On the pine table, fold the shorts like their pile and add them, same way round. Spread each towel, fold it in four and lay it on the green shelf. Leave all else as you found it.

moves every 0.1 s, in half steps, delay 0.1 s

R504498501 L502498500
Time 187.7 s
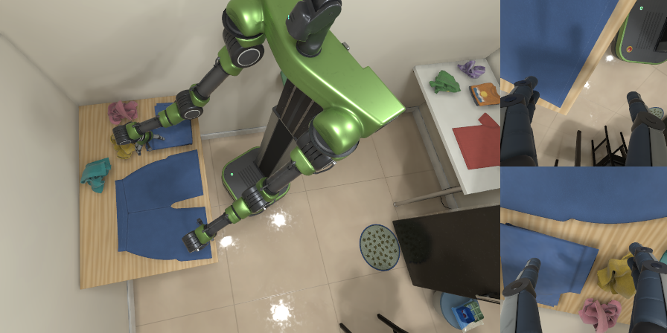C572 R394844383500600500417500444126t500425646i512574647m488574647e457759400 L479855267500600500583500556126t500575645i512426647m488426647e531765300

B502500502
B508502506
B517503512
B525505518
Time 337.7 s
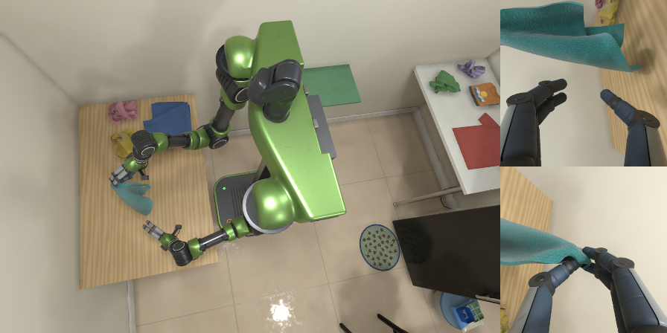C572 R388768312429538440471407475000t500492645i512506647m488504646e485781374 L413818273419521556517598489049t500534645i512467646m488467647e534784280

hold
L506500509510496498500
L511498516519492494500
L515500526529488490500
L516498530532484488500
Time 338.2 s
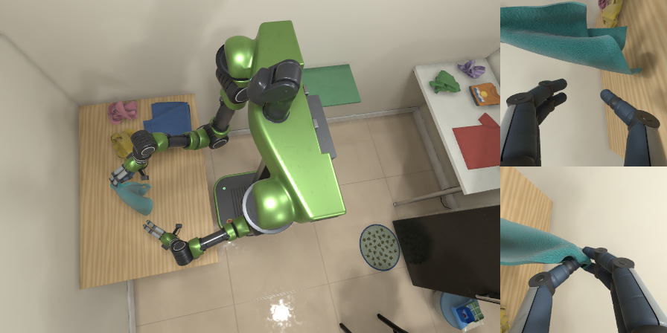C572 R388768312429538440471407475000t500492645i512506647m488504646e485781374 L414818274418519555519598495049t500534645i512467646m488467647e534784280

L517498533534482487500
L517498535536482485500
L515496538540482486500
L516498540542482484500
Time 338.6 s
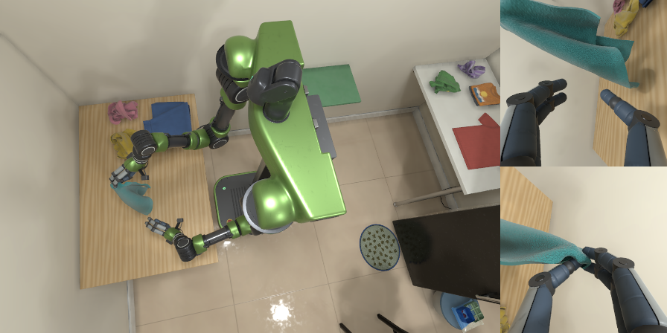C572 R389768313429538440471407475000t500492645i512506647m488504646e485781374 L416817279415515550526595515049t500534645i512467646m488467647e538784282

L514498542542480486500
L515498544542480484500
L515496546544480483500
L513496546544480483500
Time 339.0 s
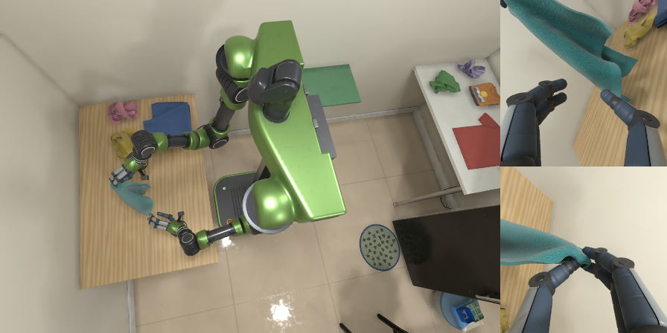C572 R388768312429538440471407475000t500492645i512506647m488504646e485781374 L418817286411512543531586540049t500534645i512467646m488467647e543783283

L511496549544478483500
L509496549544478483500
L509496549546478483500
L508496551546480485500
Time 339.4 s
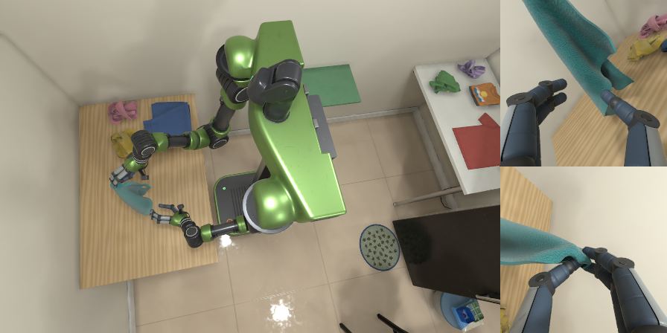C572 R389768313429538440471407475000t500492645i512506647m488504646e485781374 L419817292407511536532573560049t500534645i512467646m488467647e548782283

L506496552544480485500
L506496554544480485500
L504494554542480484500
L504494554542480484500
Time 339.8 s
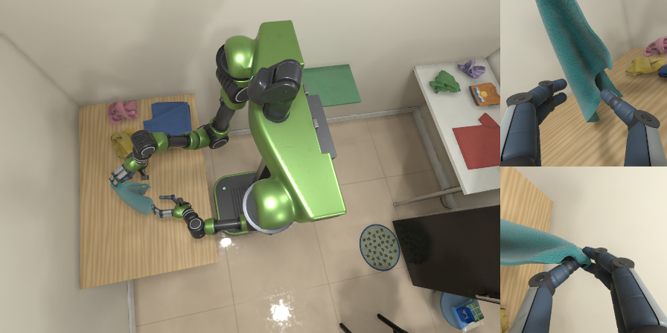C572 R388768313429538440471407475000t500492645i512506647m488504646e484781374 L420816300405512527529553580049t500534645i512467646m488467647e552782280

L502494553540480484500
L502496553540482486500
L502496551538482487500
L502496551536484487500
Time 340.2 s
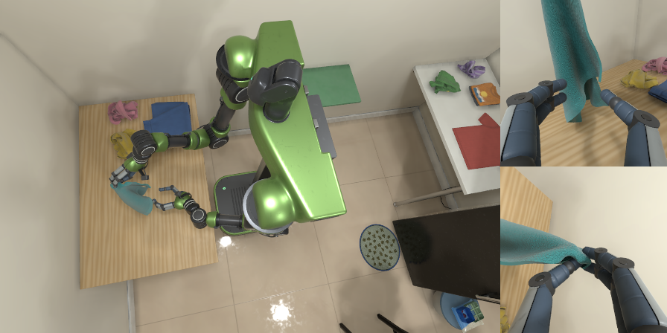C572 R389768313429538440471407475000t500492645i512506647m488504646e484781374 L420815308403515519523531592049t500534645i512467646m488467647e553781276

L501496549534484487500
L500496545530486488500
L500498533523490492500
L501498518
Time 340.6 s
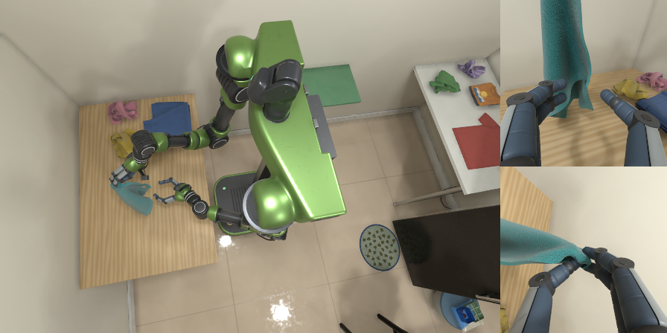C572 R388768313429538440471407475000t500492645i512506647m488504646e484781374 L419815317403519513515509598049t500534645i512467646m488467647e552781272

hold
hold
hold
L488498502
L474500503
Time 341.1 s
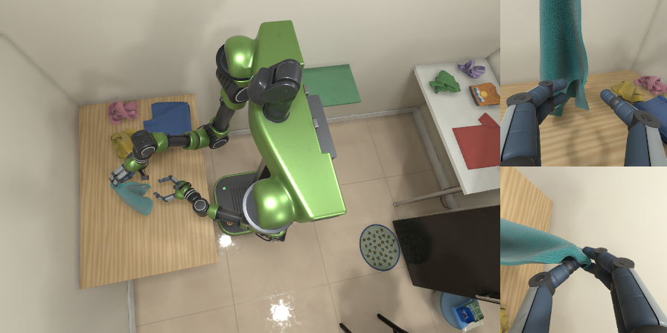C572 R388768313429538440471407475000t500492645i512506647m488504646e484781374 L419815318403520512514505599049t500534645i512467646m488467647e552781271

L458500506
L452502507
L449502508
L448502506
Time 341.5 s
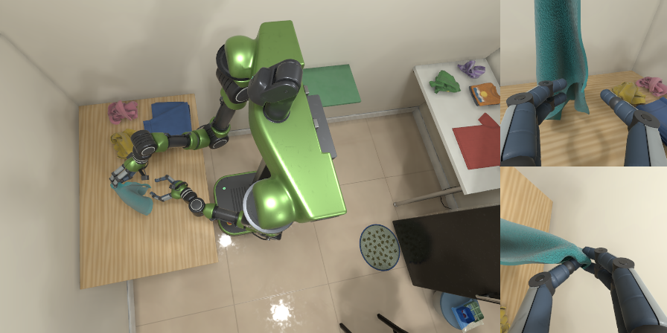C572 R389768313429538440471407475000t500492645i512506647m488504646e484781374 L415815319403520513514505599049t500534645i512467646m488467647e547783272

L452500505
L458502506
L472500503
L484500503
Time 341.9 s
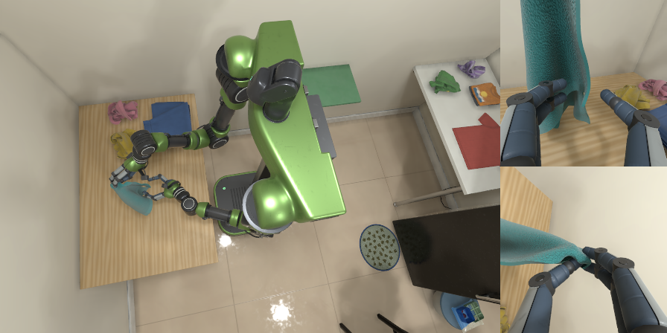C572 R388768313429538440471407475000t500492645i512506647m488504646e485781374 L407816319403520513514505599049t500534645i512467646m488467647e539784275

hold
hold
hold
hold
hold
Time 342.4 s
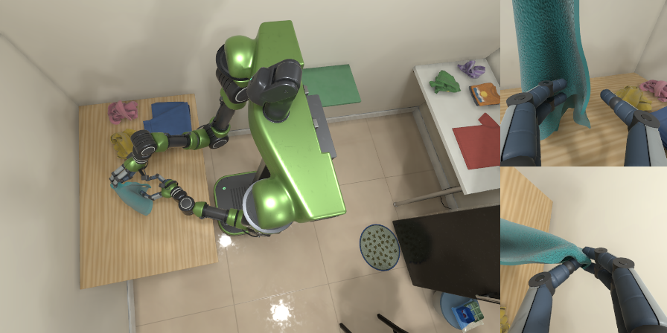C572 R389768313429538440471407475000t500492645i512506647m488504646e485781374 L404816320403520513514505599049t500534645i512467646m488467647e537784275

Lt500496500i500504500m500505500
Lt500495500i500505500
Lt500495500m500505500
Lt500495500i500505500m500505500
Lt500495500i500505500m500506500
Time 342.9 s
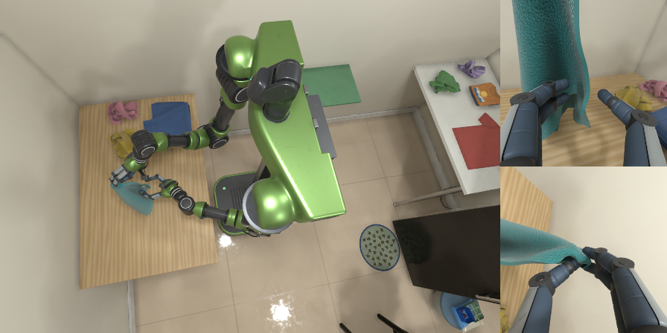C572 R388768313429538440471407475000t500492645i512506647m488504646e485781374 L404816320403520513514505599040t500529646i512472646m488472647e537784275

Lt500495500i500505500m500505500
Lt500495500i500505500m500505500
Lt500495500i500504500m500505500
Lt500495500i500504500m500505500
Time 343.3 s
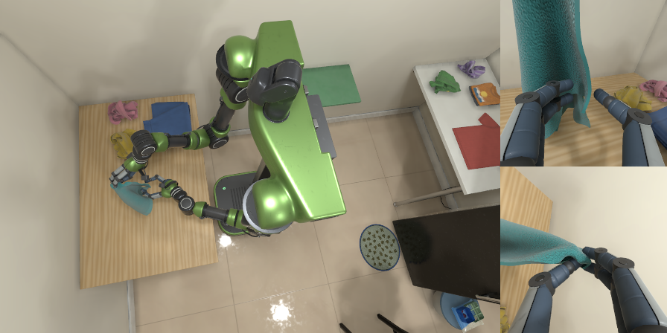C572 R388768313429538440471407475000t500492645i512506647m488504646e485781374 L404816320403520513514505599028t500523645i512478646m488478647e537784275

Lt500495500i500504500m500506500
Lt500495500i500504500m500506500
Lt500495500i500504500m500506500
Lt500495500i500504500m500506500
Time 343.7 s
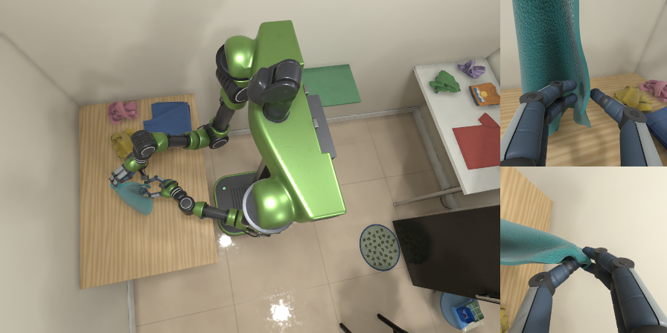C572 R388768313429538440471407475000t500492645i512506647m488504646e485781374 L404816320403520513514505599017t500517645i512482646m488485647e537784275

Lt500495500i500504500m500506500
Lt500495500i500504500m500506500
Lt500495500i500505500m500506500
Lt500495500i500505500m500506500
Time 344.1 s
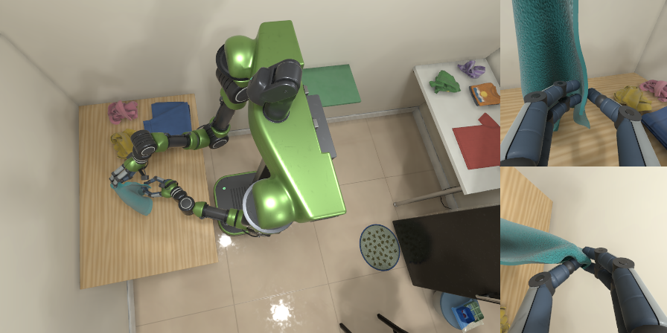C572 R388768313429538440471407475000t500492645i512506647m488504646e485781374 L404816320403520513514505599007t500512646i512486646m488491647e537784275

Lt500495500i500505500m500506499
Lt500494500i500505500m500507499
Lt500493499i500505500
Lt500498499i500506500m500504499
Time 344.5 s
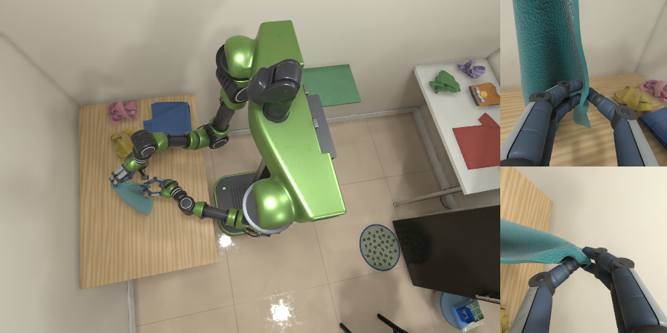C572 R388768313429538440471407475000t500492645i512506647m488504646e485781374 L404816320403520513514505599000t500509647i512491647m488493649e537784275

Li500507499m500504498
Li500508499
Lt500490496i500506497m500509496
Lt500477489i500515492m500518491
Lt500467480i500523486m500526485
